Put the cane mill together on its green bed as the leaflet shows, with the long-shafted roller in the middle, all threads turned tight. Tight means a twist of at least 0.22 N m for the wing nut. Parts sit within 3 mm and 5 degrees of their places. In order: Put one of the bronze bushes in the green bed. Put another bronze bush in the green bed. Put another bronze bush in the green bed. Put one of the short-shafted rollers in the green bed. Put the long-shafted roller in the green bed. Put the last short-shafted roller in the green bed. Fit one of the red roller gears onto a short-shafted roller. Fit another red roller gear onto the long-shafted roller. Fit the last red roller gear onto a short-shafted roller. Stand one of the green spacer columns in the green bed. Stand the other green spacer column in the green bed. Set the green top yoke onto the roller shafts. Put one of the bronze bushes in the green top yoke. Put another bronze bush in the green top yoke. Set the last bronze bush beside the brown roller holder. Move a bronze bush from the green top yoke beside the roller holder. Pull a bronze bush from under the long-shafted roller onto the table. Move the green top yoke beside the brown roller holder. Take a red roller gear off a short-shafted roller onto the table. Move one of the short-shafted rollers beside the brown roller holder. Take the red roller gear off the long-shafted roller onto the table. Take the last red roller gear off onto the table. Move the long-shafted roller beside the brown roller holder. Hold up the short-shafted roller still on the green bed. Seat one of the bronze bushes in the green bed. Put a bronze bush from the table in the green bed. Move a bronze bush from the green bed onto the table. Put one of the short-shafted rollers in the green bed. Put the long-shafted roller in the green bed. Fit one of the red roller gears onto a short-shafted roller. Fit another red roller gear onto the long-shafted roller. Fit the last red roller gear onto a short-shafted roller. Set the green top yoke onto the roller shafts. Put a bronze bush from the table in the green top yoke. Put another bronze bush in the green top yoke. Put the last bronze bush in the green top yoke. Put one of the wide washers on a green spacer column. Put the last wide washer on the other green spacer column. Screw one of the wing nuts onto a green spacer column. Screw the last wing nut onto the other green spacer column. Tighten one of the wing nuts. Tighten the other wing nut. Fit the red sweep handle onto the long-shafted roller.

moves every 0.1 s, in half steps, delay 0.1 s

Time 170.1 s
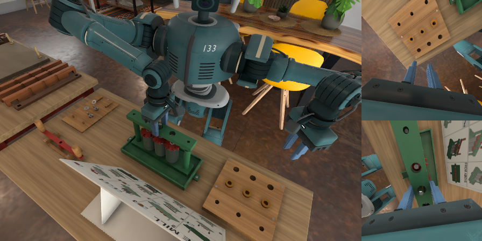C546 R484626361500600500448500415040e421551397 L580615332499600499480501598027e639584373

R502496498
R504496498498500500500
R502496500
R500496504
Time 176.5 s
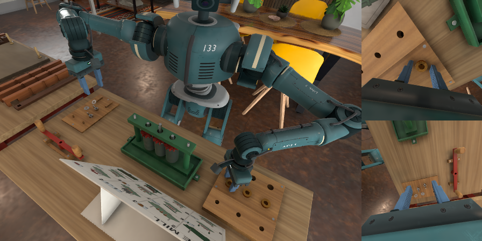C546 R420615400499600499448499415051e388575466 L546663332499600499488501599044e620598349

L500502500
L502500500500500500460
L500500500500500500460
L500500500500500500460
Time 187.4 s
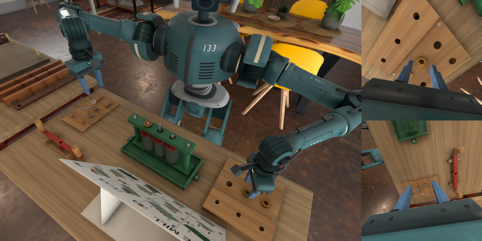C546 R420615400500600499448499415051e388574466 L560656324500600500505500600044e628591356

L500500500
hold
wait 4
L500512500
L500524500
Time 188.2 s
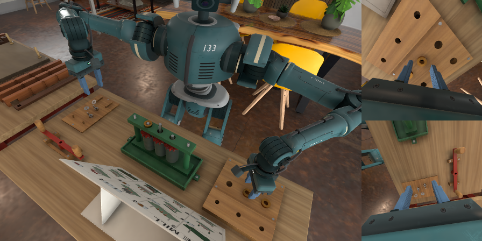C546 R420615400499600499448499415051e388574466 L560656323500600499505501600044e628591356

L500530500
L500530502
L500522502
L500514500
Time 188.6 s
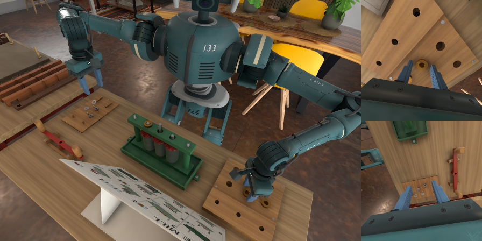C546 R420615400499600499448499415051e388574466 L560662324500600500505500600044e627592356

hold
hold
L500500500498502500460
L500500500500502500460
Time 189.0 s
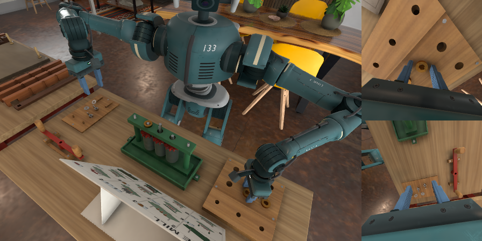C546 R420615400499600499448499415051e388574466 L560664324500600500505500600044e627593355

L500500500500500500461
hold
hold
hold
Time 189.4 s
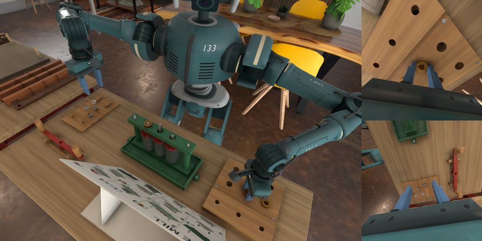C546 R420615400499600499448499415051e388574466 L560664324500600499505501600029e627593356

L500488500e498492498
L500474500e504486502
L498468504
L494466508500502500500
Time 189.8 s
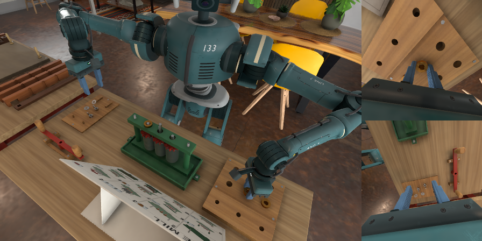C546 R420615400500600499448499415051e388574466 L560660324500600499505501600029e627591356

L487464516500504500500
L475462527502508500500
L461456539502510498500
L450450546500512500500
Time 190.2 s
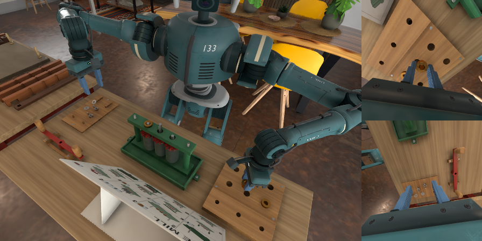C546 R420615400499600499448499415051e388575466 L556652328500600499510501600029e627590355

L440448550500514500500
L434446552502516500500
L428446551502516500500
Re500500500 L426446549500516500500e430476448
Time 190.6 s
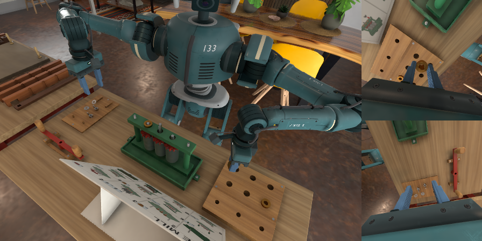C546 R420615400499600499448499415051e388575466 L543641339500600499520501598029e620588348

L426448547500516500500e424468451
L423448543500514500500e416474453
L421450539502514502500e412476459
L421452537502516502500e407472467
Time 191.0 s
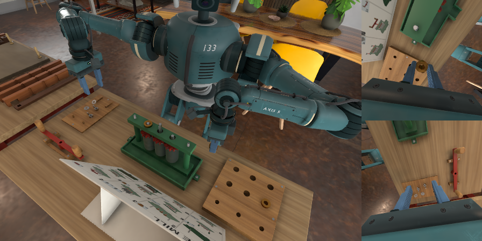C546 R420615400499600499448499415051e388574466 L526629349501600499531501595029e603583337

L423454535500516500500e403466475
L423456531500514500500
L423460527500514502500
L425464525500514502500
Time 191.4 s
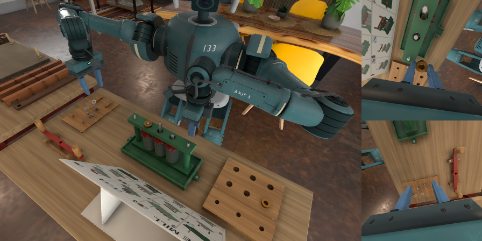C546 R420615400499600499448499415051e388575466 L510619356501600499542500591029e582576331

L427468521500514500500
L431474517500512500500
L436480512500512500500
L442486508500510502500
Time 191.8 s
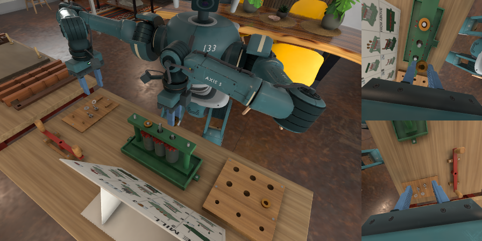C546 R420615400499600499448499415051e388574466 L494613360501600499550500586029e564571331

L452494506500510502500
L464502503500508500500
L478506501
L488506500500502500500
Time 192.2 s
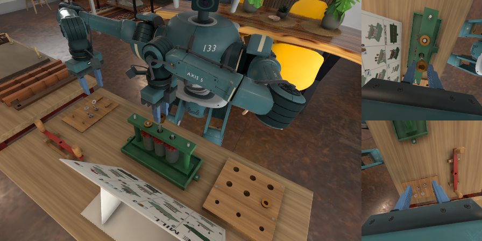C546 R420615400499600499448499415051e388575466 L485612362501600499556500583029e553570332

hold
hold
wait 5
L500502500
L502506500500500502500
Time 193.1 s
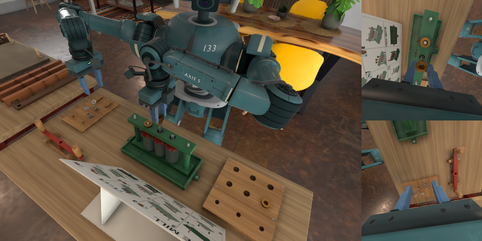C546 R420615400500600499448499415051e388575466 L484613362501600499556500583029e552571333

L502508502
L502510502
L500510500
L500510500
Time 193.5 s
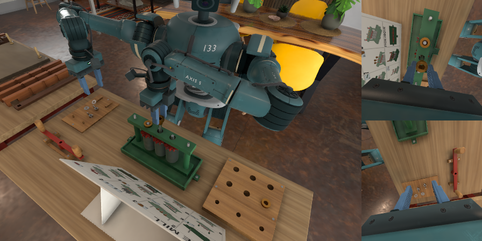C546 R420615400500600499448499415051e388575466 L484615362500600499556501583029e553572332

L500510500
L500512500
L500512500
L500510500e506500498
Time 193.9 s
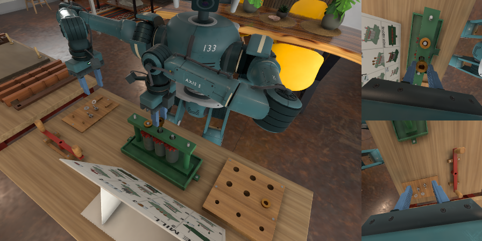C546 R420615400499600499448499415051e388575466 L484617362500600499556501583029e553573332

L500510500e502498500
L500510500
L500510500
L500510500
